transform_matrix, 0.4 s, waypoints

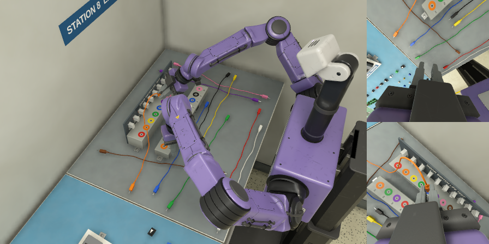R 638 -109 177, 60 23 -77, 69 -64 34, 11. L 439 159 232, 0 0 -100, -76 -64 0, 21. Base. Camera 149 740 1149, 27 -59 -76, -91 -42 0
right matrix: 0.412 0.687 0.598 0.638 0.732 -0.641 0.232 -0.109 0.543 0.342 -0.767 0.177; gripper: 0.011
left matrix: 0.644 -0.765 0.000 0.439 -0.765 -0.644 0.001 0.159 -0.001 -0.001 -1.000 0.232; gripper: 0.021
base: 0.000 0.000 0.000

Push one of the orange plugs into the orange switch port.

right matrix: 0.564 0.374 0.736 0.651 0.354 -0.915 0.194 -0.044 0.746 0.151 -0.648 0.175; gripper: 0.000
